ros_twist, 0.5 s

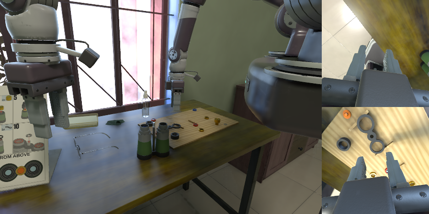R 435 -237 118, 0 1 -100, 56 -83 -1, 40. L 466 292 226, 0 0 -100, 25 -97 0, 36. Base. Camera 133 481 382, 44 -84 -33, -88 -47 3

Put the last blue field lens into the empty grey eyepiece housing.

right_twist: {linear: {x: -0.004, y: -0.236, z: -0.054}, angular: {x: 0.00, y: 0.00, z: 0.00}}
right_gripper: {position: 0.040}
left_twist: {linear: {x: 0.000, y: -0.001, z: 0.000}, angular: {x: 0.00, y: 0.00, z: 0.00}}
left_gripper: {position: 0.036}
cmd_vel: {linear: {x: 0.000, y: 0.000}, angular: {z: 0.000}}
